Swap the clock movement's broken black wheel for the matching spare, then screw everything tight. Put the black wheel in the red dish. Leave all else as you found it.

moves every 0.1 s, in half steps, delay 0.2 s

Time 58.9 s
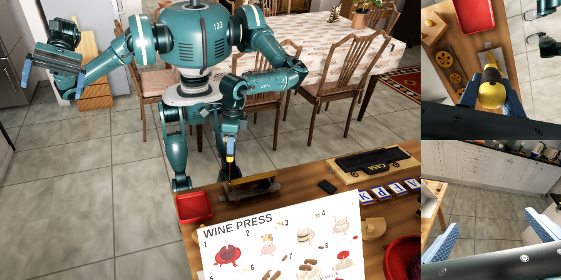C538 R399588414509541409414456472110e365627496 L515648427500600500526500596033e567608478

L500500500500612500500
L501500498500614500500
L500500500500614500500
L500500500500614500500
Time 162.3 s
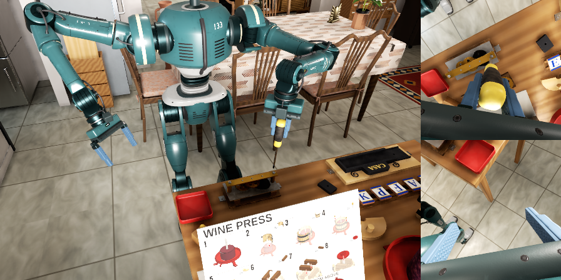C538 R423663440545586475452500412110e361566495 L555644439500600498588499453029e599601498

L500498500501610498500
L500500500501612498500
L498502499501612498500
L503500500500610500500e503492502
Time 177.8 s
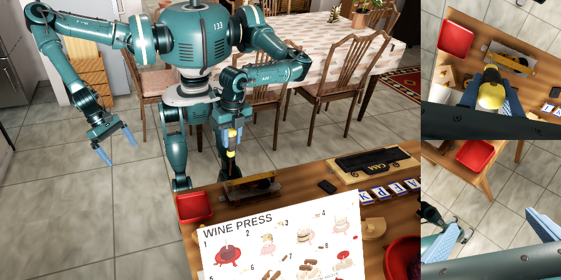C538 R423663440545586475452500412110e361566495 L515644427501600498589500545032e569601477

L500514497
L500514497
L500512497
L498510499
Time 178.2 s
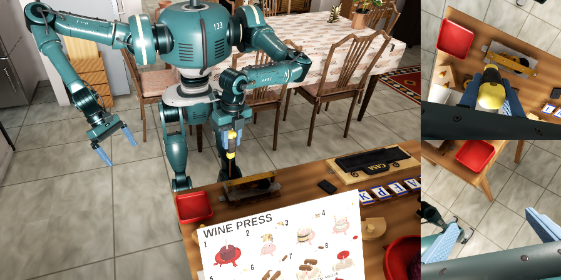C538 R423663440545586475452500412110e361566495 L515645427501600498589500545032e569602477

L500510500
L500508500
L500508500
L500508500
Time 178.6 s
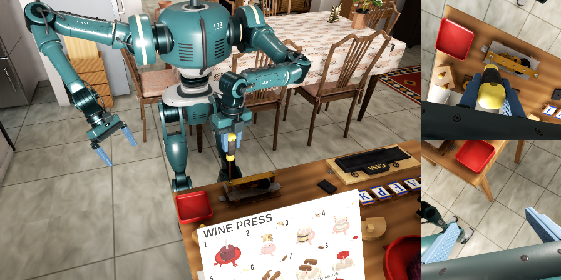C538 R423663440545586475452500412110e361566495 L514647426501600498589500545032e569603477

L501508498
L501508498
hold
hold
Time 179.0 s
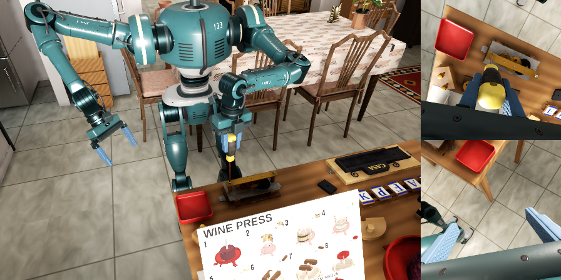C538 R423663440545586475452500412110e361566495 L515648426501600499589500545032e569603477

L501508498500516500500
L501508498500536500500
L501506498500566500500
L503508500500590500500e506492502
L503508500500602500500e506490502
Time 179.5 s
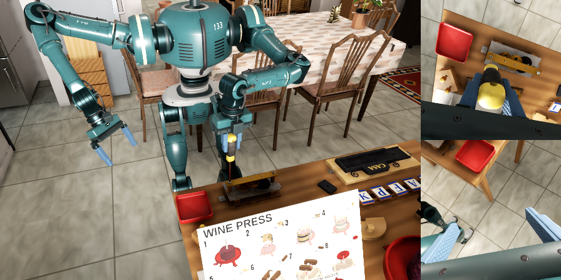C538 R423663440545586475452500412110e361566495 L515648426500600499594500534032e569603477

L502508501498606499500e503494500
L498508499500608497500e500496500
L500508500500606497500e501492498
L500508500500606497500
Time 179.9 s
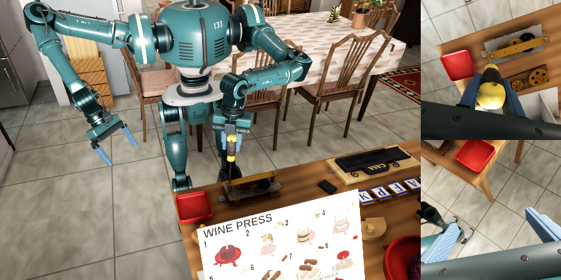C538 R423663440545586475452500412110e361566495 L515648426500600499594500466032e569601477

L501508498501606498500
L502508497501608498500
L504508498500606500500
L504508501498608499500e508496503
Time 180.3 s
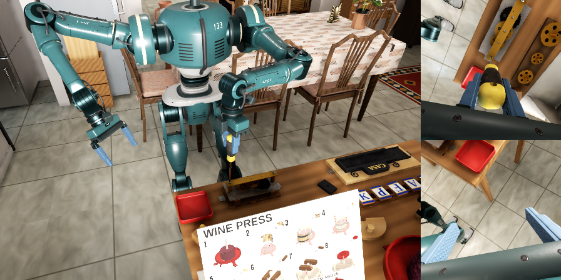C538 R423663440545586475452500412110e361566495 L514648426500600499544499410032e569600477

L503508500498608499500e504492501
L501508498500608497500e500494500
L501508498500608497500e500498500
L501508498500606497500e502498501
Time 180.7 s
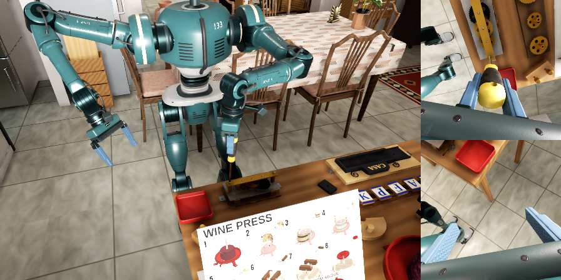C538 R423663440545586475452500412110e361566495 L515648426500600499470499405032e570598477

L503508500498606499500e503496500
L503508500498608499500e503494500
L503508500498608499500
L501508498500608497500
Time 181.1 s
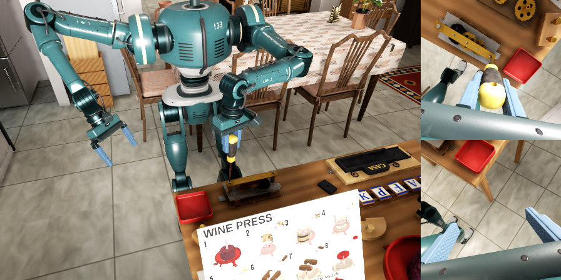C538 R423663440545586475452500412110e361566495 L515648426500600499412499452032e570597477

L500508497500600497500
L503508500498564499500
hold
hold
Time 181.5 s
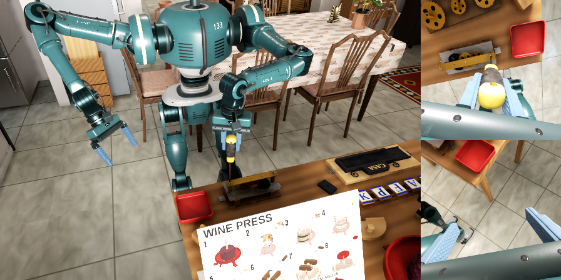C538 R423663440545586475452500412110e361566495 L514648426500600499403501525032e570596477

hold
L502508497500486500500
L502508497500464500500
L501508498498430499500e500498500
